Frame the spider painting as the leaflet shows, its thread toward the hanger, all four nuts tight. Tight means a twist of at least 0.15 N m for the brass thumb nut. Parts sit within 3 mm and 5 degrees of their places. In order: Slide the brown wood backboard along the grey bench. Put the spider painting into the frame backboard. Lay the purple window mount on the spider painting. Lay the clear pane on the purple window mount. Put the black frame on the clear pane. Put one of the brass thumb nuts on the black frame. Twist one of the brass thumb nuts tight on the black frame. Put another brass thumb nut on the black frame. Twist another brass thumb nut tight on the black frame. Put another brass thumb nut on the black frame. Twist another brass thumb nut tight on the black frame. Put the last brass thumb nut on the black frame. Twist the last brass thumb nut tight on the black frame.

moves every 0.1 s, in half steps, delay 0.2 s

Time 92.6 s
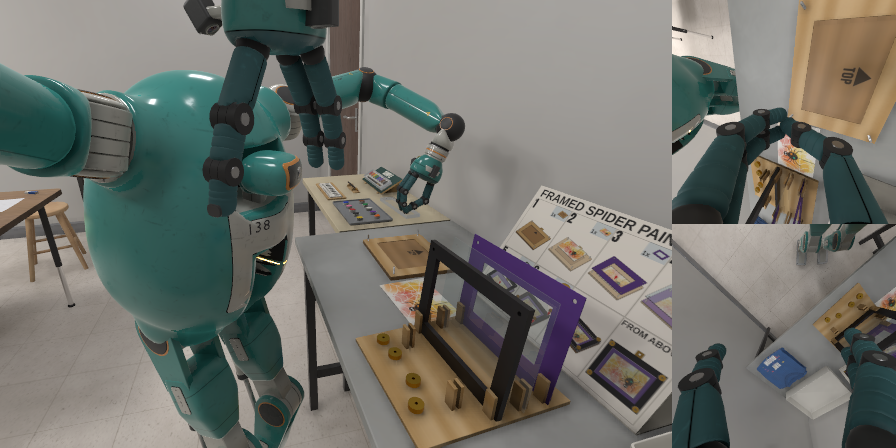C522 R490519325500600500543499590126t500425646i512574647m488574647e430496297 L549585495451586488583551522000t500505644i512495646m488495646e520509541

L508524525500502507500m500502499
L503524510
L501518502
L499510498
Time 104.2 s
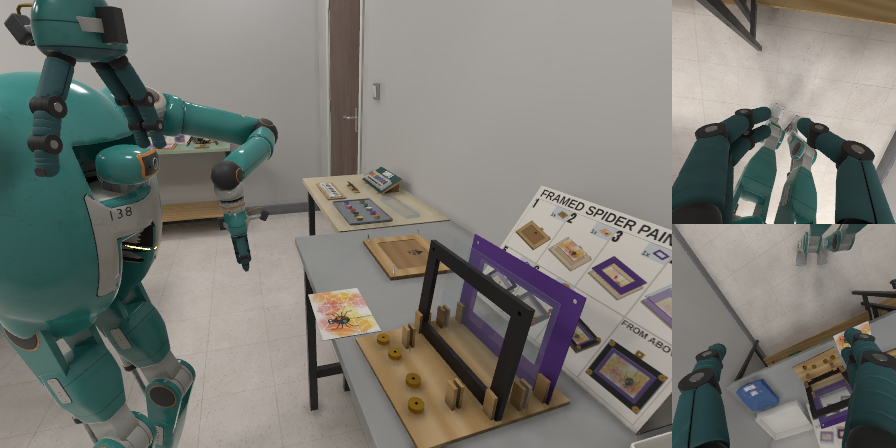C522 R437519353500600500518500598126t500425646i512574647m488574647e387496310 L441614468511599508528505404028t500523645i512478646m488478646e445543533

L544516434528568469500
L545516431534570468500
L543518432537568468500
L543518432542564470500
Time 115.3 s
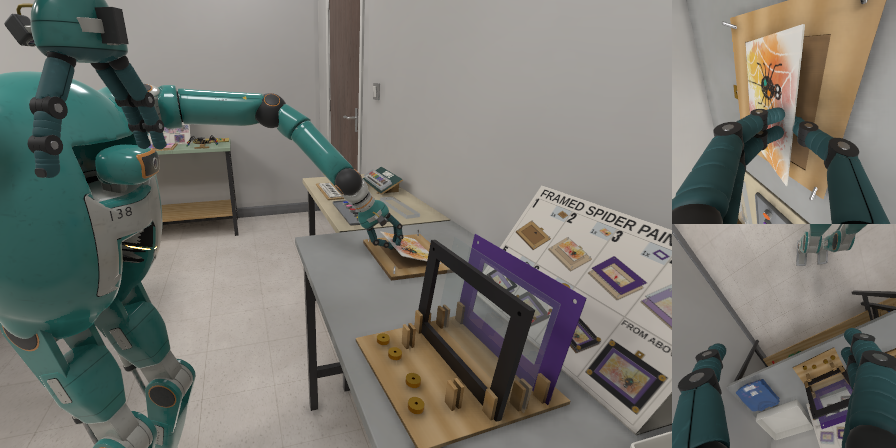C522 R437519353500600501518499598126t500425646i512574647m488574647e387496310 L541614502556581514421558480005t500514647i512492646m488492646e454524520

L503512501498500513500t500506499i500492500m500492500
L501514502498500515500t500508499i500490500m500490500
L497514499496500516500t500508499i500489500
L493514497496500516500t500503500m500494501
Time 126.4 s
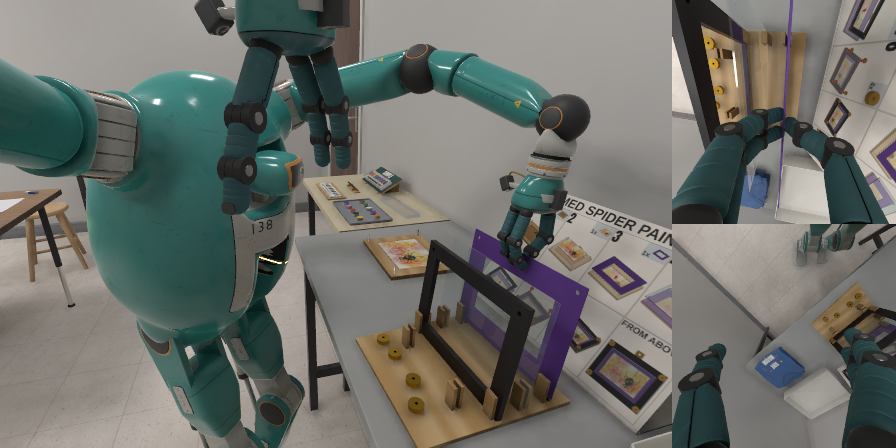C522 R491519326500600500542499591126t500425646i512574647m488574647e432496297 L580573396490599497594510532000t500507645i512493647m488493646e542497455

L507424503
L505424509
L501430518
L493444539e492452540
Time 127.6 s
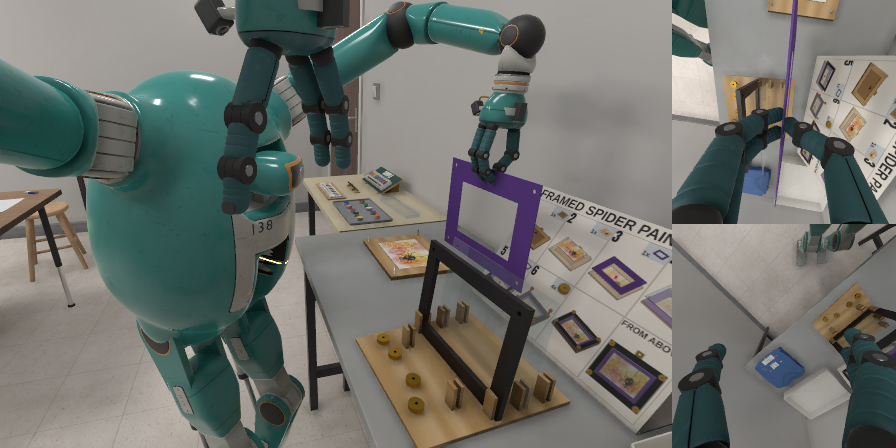C522 R491519326500600501542499591126t500425646i512574647m488574647e432496297 L571545432491600497594510532000t500506645i512493647m488492646e534474498

L462500619500500504500
L465510615499502510500e459524598
L465522612497502518500t500488495i500511495m500509496e458532584
L467538604494504529500e473546570
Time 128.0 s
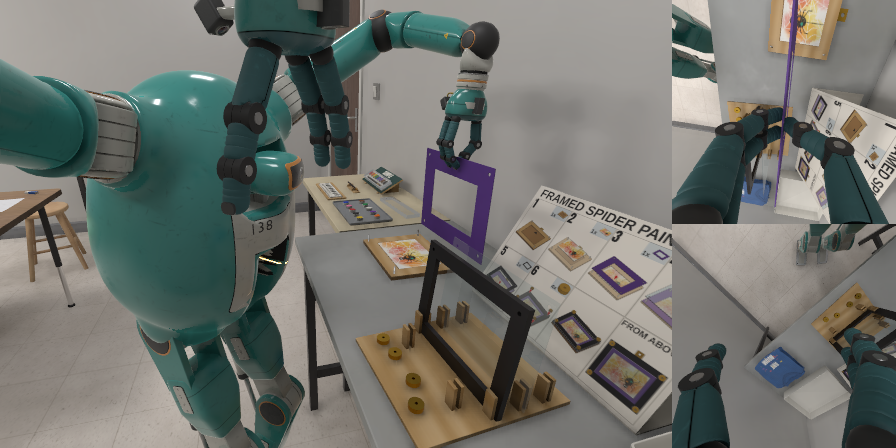C522 R491519326500600501542499591126t500425646i512574647m488574647e432496297 L563545458489599496594511532000t500506645i512493647m488492646e525478522

L469554599492504537500e483556557
L472560597490504541500
L471562595489506544500
L471562588488506542500
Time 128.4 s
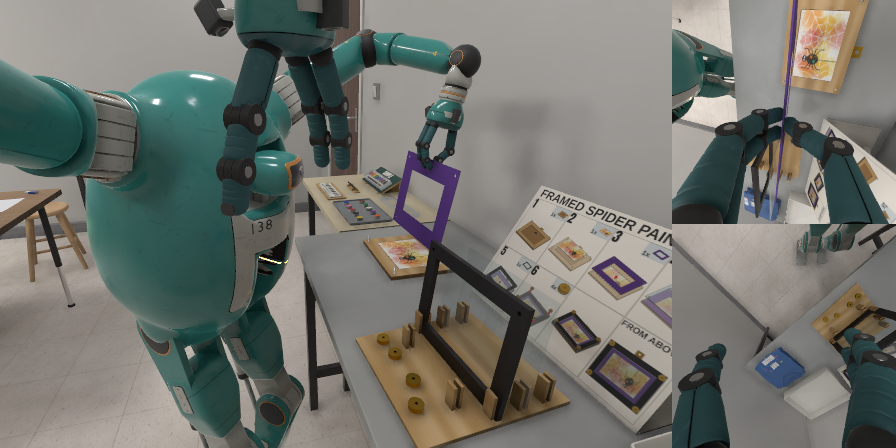C522 R491519326500600501542499591126t500425646i512574647m488574647e432496297 L555554480467594491590534528000t500506645i512493647m488492646e520488535

L475562578489504540500
L482558563491504531500
L487548543494504520500
L491538524497502511500e510520497
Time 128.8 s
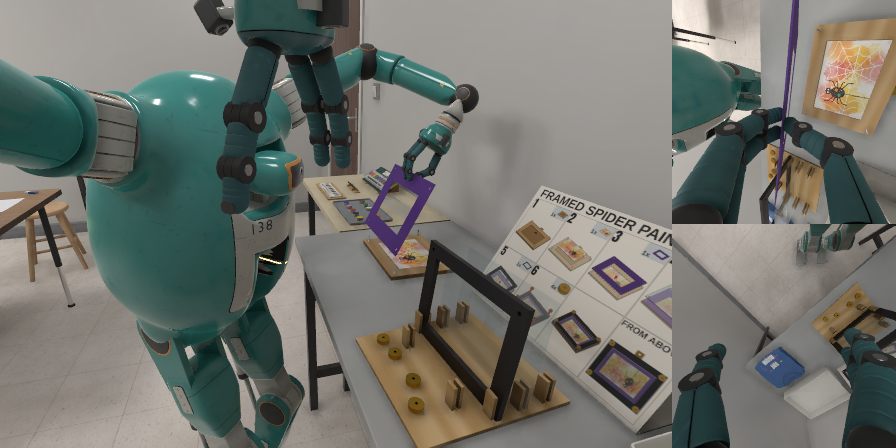C522 R491519326500600500542499591126t500425646i512574647m488574647e432496297 L548567498440579484576562521000t500506645i512493647m488492646e522494537

L496528509e505518501
L499518503
L500512500
hold
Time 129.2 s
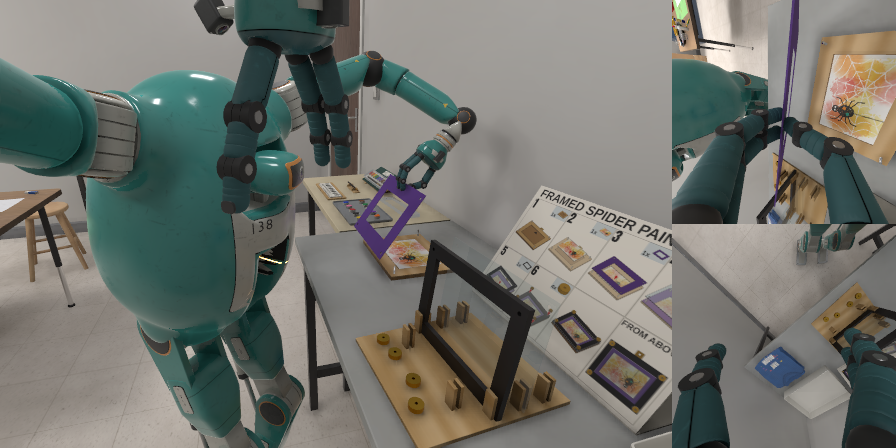C522 R491519326500600500542499591126t500425646i512574647m488574647e432496297 L547574503435574484571567519000t500506645i512493647m488492646e523498536

hold
L500500500
hold
L502502499
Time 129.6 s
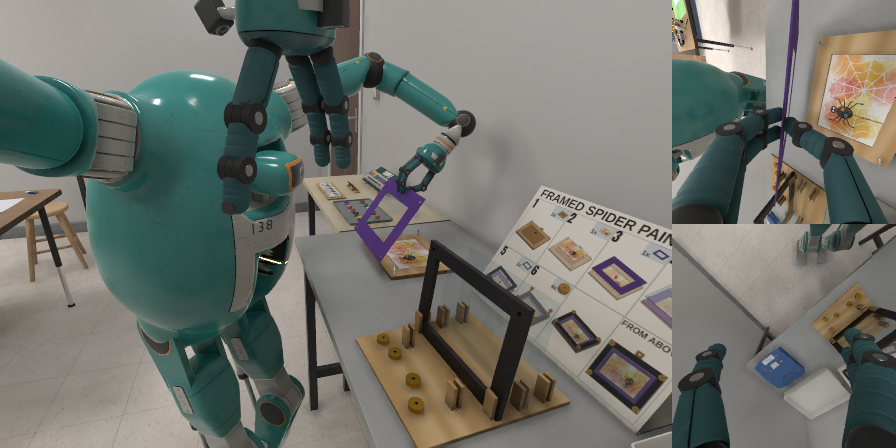C522 R491519326500600500542499591126t500425646i512574647m488574647e432496297 L547575503435574484572567519000t500506645i512493647m488492646e524498536

L504508500501498502500
L510516501
L518522503503498501500
L521526504503498501500
L523524503
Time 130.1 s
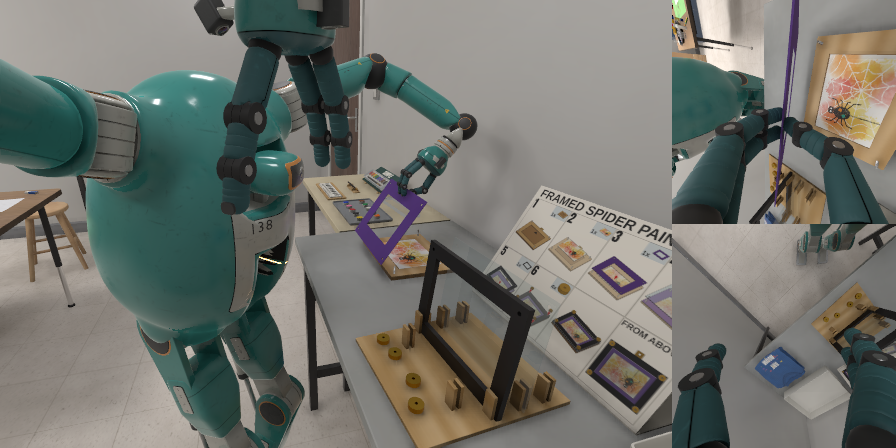C522 R491519326500600500542499591126t500425646i512574647m488574647e432496297 L549578503434574484571567520000t500506645i512493647m488492646e526499534

L524522504
L524520504
L522518505
L521516504
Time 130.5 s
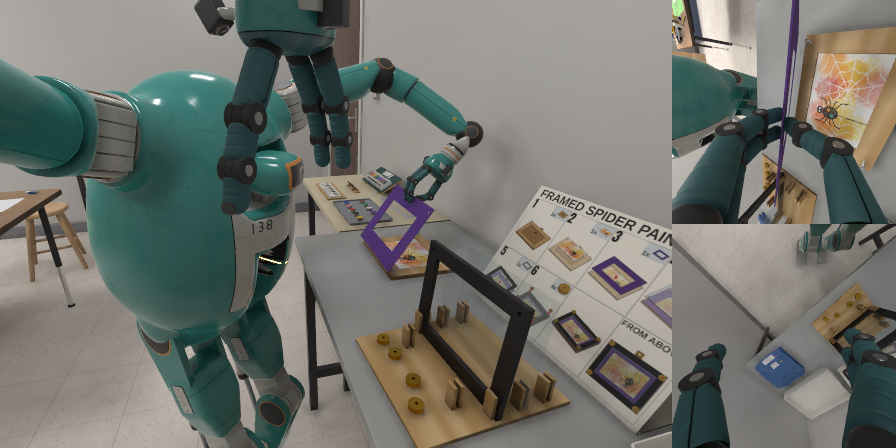C522 R491519326500600500542499591126t500425646i512574647m488574647e432496297 L554583504434574484571568521000t500506645i512493647m488492646e531502530

L522514505
L520516506
L520516506
L522520505
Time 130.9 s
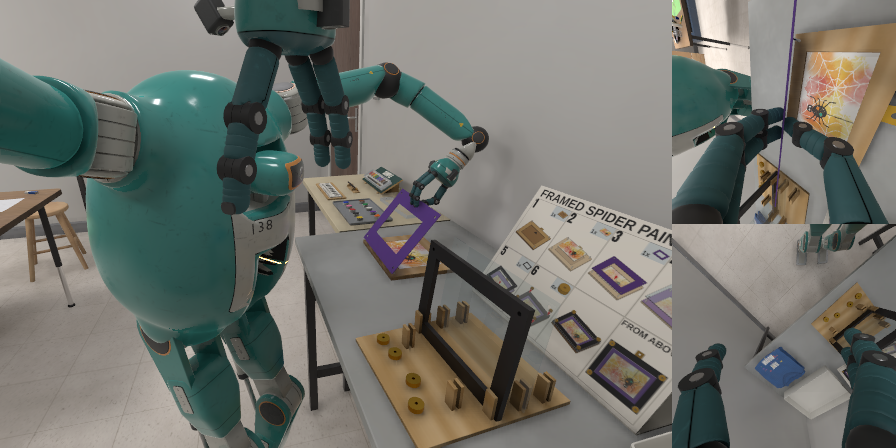C522 R491519326500600500542499591126t500425646i512574647m488574647e432496297 L558586505434574484571568521000t500507645i512493647m488492646e534505526

L526522505
L526528505
L526530505
L525534506
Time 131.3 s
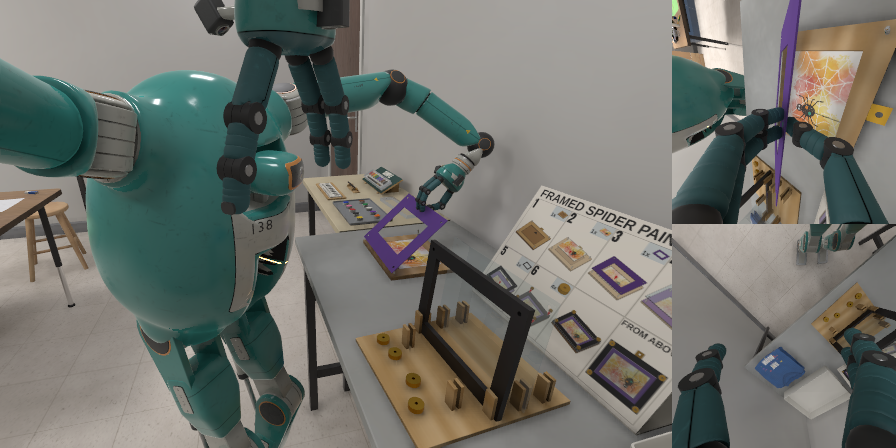C522 R491519326500600500542499591126t500425646i512574647m488574647e432496297 L564591506434574484571568521000t500507646i512494646m488492646e538511521

L524536504
L521538504
L516538504
L514540503
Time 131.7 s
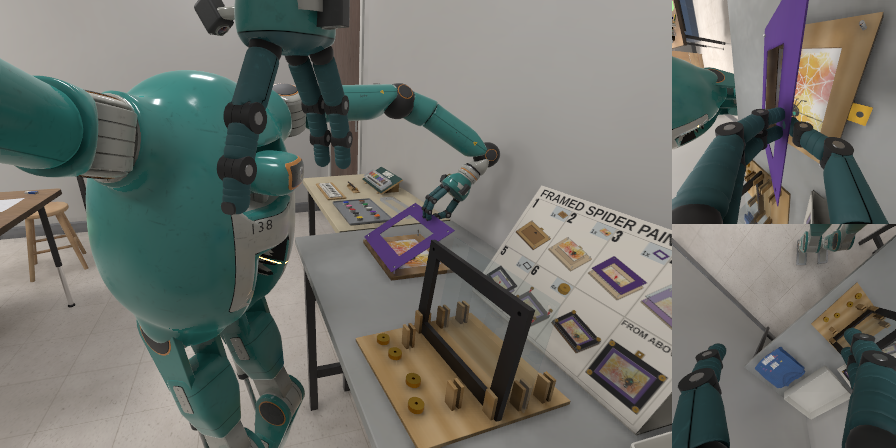C522 R491519326500600500542499591126t500425646i512574647m488574647e432496297 L569599507434574484571568521000t500507646i512494646m488493646e542520515

L514540503
L510532501
L507524500
L504512502t500485492i500509496
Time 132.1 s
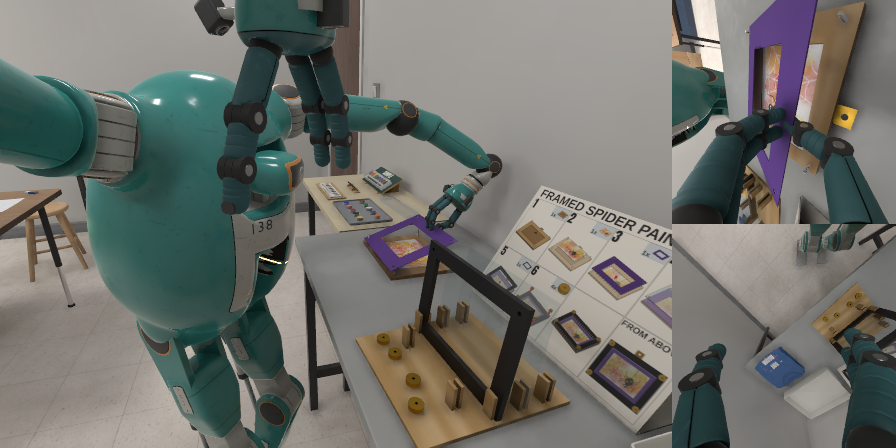C522 R491519326500600500542499591126t500425646i512574647m488574647e432496297 L572606508434573484570568521000t500509647i512494646m488492646e544530510

L501506502
hold
hold
Lt500485493i500508497m500509497
